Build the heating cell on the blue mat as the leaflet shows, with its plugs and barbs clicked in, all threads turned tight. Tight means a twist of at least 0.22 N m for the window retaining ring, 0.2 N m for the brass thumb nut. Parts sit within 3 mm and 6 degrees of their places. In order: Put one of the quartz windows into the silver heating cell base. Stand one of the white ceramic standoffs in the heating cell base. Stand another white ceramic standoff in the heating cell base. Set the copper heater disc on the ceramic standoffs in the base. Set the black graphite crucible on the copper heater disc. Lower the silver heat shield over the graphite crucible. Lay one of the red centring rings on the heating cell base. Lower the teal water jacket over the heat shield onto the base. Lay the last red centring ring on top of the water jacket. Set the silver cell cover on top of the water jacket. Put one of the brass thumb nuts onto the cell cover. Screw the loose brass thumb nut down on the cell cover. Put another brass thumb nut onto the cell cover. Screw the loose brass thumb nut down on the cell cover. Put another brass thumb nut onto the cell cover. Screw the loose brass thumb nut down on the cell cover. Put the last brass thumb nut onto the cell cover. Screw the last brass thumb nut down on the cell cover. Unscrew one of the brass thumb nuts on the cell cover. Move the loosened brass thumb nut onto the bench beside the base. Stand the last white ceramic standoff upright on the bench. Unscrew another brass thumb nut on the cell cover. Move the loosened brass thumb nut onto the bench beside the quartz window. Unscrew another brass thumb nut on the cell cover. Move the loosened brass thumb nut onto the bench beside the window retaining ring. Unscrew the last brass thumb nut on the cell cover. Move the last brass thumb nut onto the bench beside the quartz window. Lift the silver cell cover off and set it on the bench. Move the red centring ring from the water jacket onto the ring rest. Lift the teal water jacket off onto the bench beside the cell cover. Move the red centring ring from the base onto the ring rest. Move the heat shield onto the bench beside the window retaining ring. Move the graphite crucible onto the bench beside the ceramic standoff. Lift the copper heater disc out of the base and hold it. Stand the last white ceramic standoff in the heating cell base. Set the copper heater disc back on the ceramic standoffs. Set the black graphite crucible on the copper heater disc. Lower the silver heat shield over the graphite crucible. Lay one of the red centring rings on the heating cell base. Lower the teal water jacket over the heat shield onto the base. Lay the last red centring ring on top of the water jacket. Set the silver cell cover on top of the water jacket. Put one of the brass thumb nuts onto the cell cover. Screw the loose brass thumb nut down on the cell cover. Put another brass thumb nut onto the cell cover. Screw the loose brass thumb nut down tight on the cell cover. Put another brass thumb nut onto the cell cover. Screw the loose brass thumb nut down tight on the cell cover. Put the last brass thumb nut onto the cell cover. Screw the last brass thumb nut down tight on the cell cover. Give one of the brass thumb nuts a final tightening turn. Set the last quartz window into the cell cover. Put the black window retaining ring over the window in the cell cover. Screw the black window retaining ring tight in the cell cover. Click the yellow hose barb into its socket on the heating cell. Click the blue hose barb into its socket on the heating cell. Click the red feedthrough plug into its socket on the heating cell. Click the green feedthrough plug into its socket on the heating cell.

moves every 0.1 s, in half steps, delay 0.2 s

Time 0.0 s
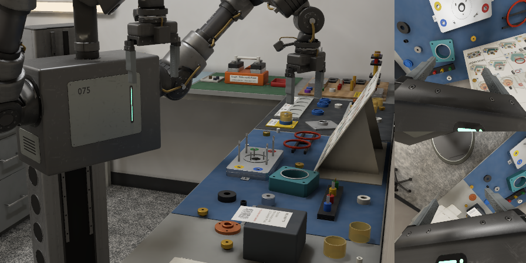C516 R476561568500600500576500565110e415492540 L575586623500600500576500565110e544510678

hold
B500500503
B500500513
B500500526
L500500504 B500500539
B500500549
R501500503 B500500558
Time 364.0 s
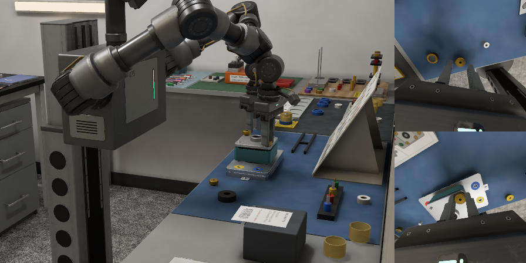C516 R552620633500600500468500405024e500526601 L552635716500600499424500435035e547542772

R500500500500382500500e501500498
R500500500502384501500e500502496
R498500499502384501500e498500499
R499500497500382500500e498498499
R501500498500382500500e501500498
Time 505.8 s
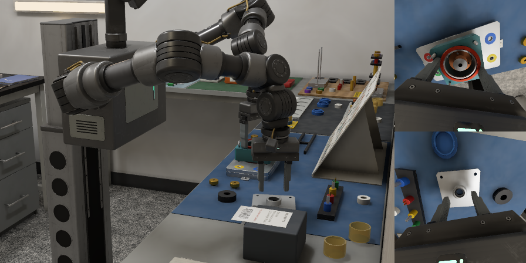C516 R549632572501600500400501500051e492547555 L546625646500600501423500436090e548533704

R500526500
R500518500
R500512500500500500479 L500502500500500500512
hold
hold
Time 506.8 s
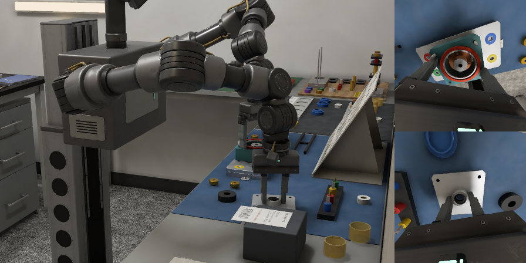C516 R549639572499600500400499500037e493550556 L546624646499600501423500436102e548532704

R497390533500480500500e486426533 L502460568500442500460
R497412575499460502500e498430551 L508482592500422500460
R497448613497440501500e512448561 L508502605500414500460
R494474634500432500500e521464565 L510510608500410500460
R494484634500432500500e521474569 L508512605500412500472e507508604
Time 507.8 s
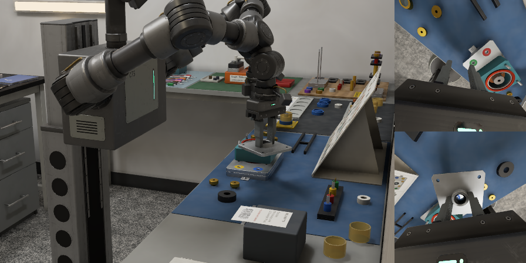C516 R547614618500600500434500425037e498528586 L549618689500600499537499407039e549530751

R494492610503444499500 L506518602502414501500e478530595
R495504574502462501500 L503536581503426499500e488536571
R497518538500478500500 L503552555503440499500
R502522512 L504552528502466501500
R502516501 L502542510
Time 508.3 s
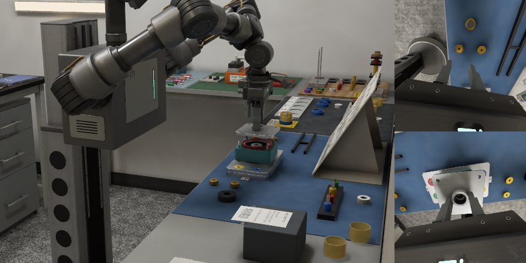C516 R546613646500600500477500403037e500526605 L551625714500600500590500456039e545539773

R500506500500500500500 L499528502
L497514501
L498506499
hold
R499498497
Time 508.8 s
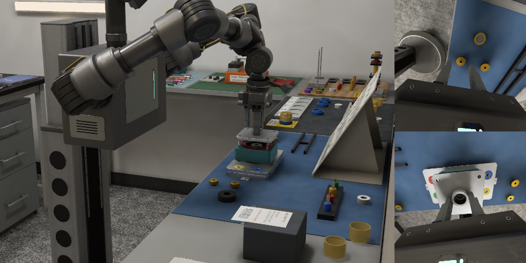C516 R546616647500600500479500402037e501528605 L551633716500600500594500466039e547544773

L500498500
hold
R498498499
R496498498501498503500
R496502498
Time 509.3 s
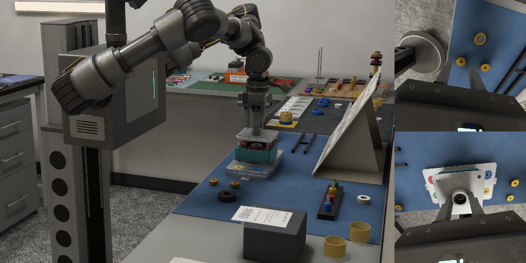C516 R546616646500600500479500402037e501528605 L551633716500600500594500465039e547544773

R498506499
R500508500
R500508500
R500508500
R498508499
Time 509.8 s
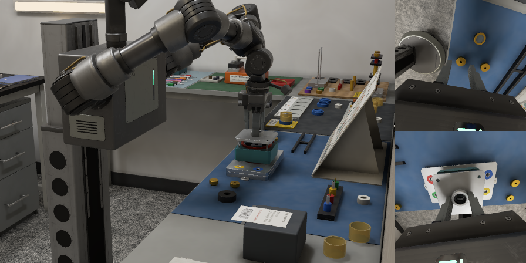C516 R546618646499600500480500402037e502529604 L551633716500600500594500465039e547544773

R498508499
R500508500
R500508500
R500508500
hold
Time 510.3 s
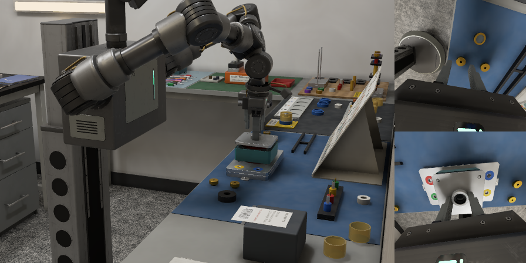C516 R546621646499600500480500402037e503531604 L551633716500600500594500465039e547544773

hold
hold
L501518498
L503534497
L503536497
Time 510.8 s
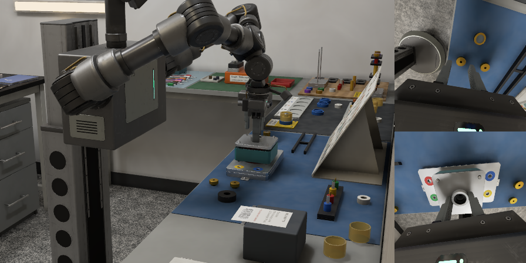C516 R546621646499600500480500402037e503531604 L551633716500600500594500465039e548544773

L501526498
L498518499
R498500499500500500510 L500510500498498499482
L500506500
hold
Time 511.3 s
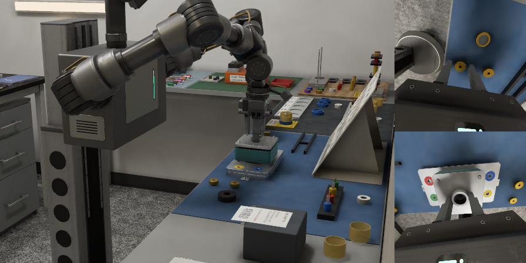C516 R546622646499600500480500402037e503531604 L552641716500600500594500465039e550549772

R500500500
L500498500
hold
R498496499 L500494500500500500495
R496476498 L500476500
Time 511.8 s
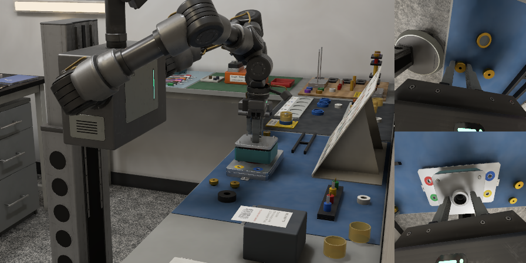C516 R546622646499600500480500402047e503531604 L552641716500600499594500466025e550549772

R493456491500494500492 L498450499e483462499
R473460467500466500500 L498424499
R447478439501436498500 L498408499
R435498421501420498500 L498422499
R431512415500416500500 L498446499e477460497
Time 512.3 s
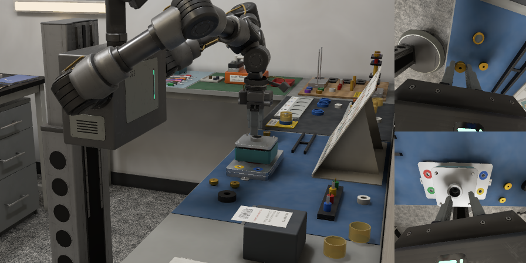C516 R540615640499600500504500400039e498524597 L552627716500600499594499466025e545540775

R429518415500414500500 L500474500
R429520416500414500500e450478421
R429522416502414501500e449484425
R433526422502418501500
R446542437500430500500
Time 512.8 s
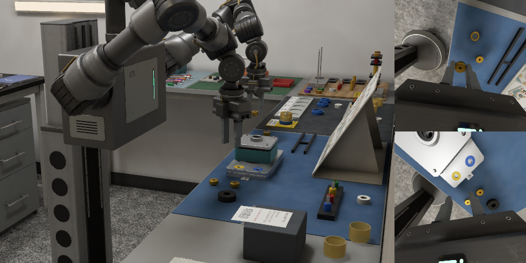C516 R522619617501600500573500432039e485518575 L552620716500600499594500466025e542535775

R464558457500446500500
R482556480499470502500
R496540494 L502500501
R500526500
R500514500
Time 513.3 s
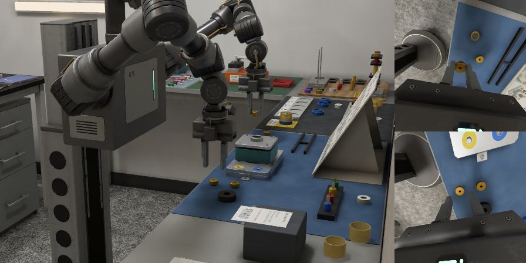C516 R513631607500600500594500466039e485524566 L552620716500600499594500466025e542535775

R498506499
hold
hold
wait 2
R500516500
R498532499
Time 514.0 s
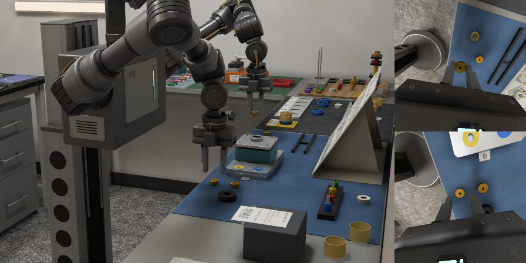C516 R513633607500600500594500466039e486525566 L552620716500600499594500466025e542535775

R497536501
R498528499
R498518499
R500510500500500500483e505502504
hold
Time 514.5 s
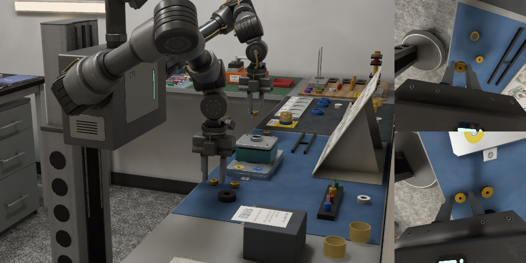C516 R513640607500600500594500466039e490531565 L552620716500600499594500466025e542535775

hold
hold
hold
R500500500500500500495
R500496500
R500476500
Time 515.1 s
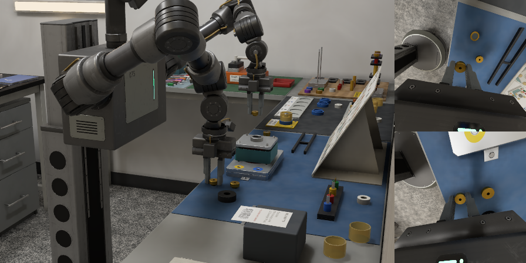C516 R513641607500600500594500466025e490531566 L552620716500600499594500466025e542535775

R499450502
R502418505501496498500
R505402513500484500500
R519412534500458500500e471440538
R535436556500432500500e498456562
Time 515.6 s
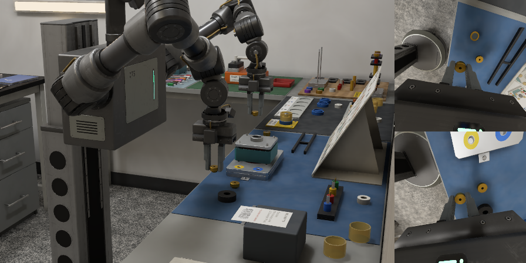C516 R514626609500600500596500470025e482521566 L552620716500600499594500466025e542535775

R546458573498418499500e519474575
R549472581500416500500e527486581
R551478582500416500500e528490583
R549480581500418500500e524494583
R542490571501426498500e521498576
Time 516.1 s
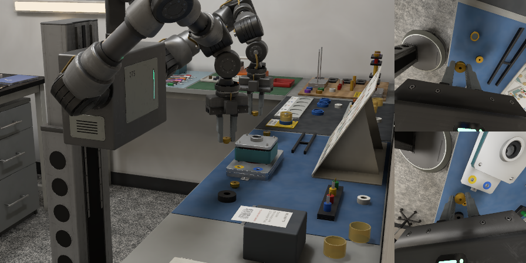C516 R525614627500600500592500539025e486513586 L552620716500600499594500466025e542535775

R534502559501438498500
R522514535500460500500
R511522515502482501500
R503520503502494501500
R500512500
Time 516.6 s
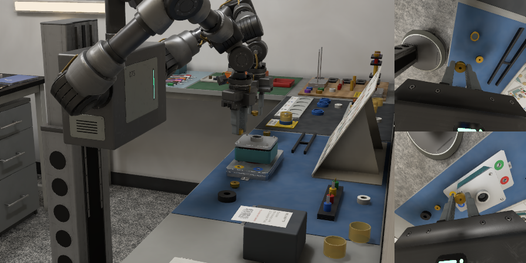C516 R532616640500600500565500576025e491515600 L552620716500600499594500466025e542535775

R500506500
hold
hold
hold
hold
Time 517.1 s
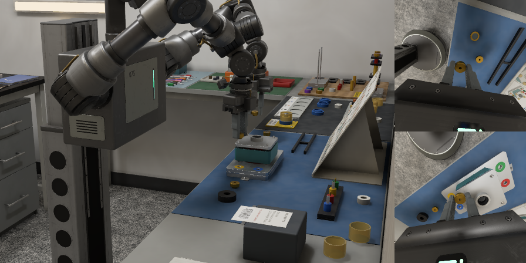C516 R533617640500600500564500576025e492516600 L552620716500600499594500466025e542535775

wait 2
R498500499
R498504499
R498508499
R498510499
R500510500
R500508500
R501506498
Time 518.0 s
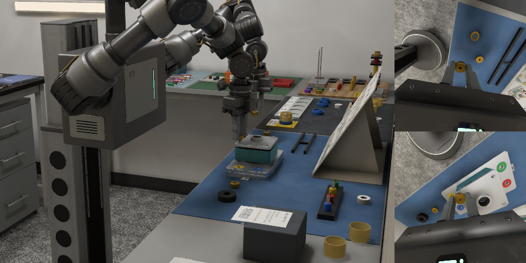C516 R532619640500600500564500576025e493517600 L552620716500600499594500466025e542535775

R500500500
hold
hold
hold
hold
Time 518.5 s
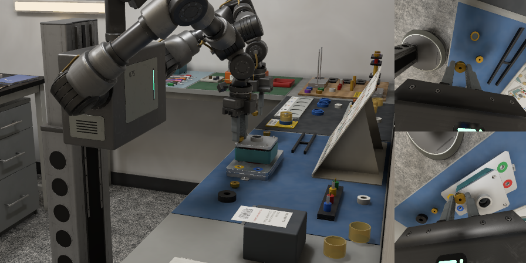C516 R532620640500600500564500576025e493517600 L552620716500600499594500466025e542535775

hold
R501500498501548498500
R501500498501596498500
R501500498500620500500
R501500498500618500500
R501498498501620498500
R501498498501620498500e509516484
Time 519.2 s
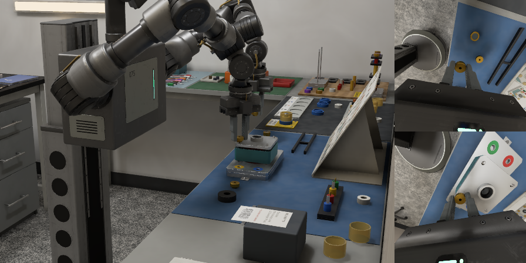C516 R533620640500600500598500521025e496521595 L552620716500600499594500466025e542535775

R501498498500620500500
R501498498500620500500
R499498497500620500500
R499498497501618498500e507516488
R499498497500618500500
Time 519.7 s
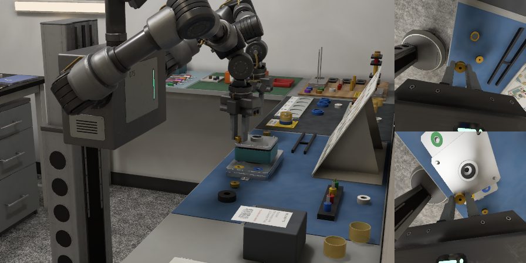C516 R533620640501600500563500423025e499527591 L552620716500600499594500466025e542535775

R499498497500620500500
R499498497500620500500
R499498497500620500500e508516492
R499498497500620500500e503506499
R499498497501620498500e497496501
